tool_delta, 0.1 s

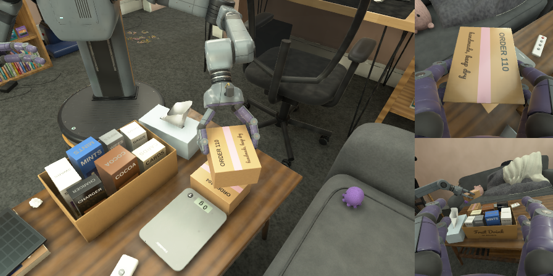R -552 411 683, 86 7 -51, -51 22 -83, 151, tips 22 -87 176, 22 87 176, -22 87 176, -22 -87 176. L 71 544 531, 13 69 -71, -99 0 -17, 115, tips 22 69 177, 22 -66 176, -22 -66 176, -22 68 176. Camera 755, 1 70 72, 100 -2 0

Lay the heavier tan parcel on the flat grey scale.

R500500500500500500500 L516529517487501512485t500494501i500515501m500516501r500481501
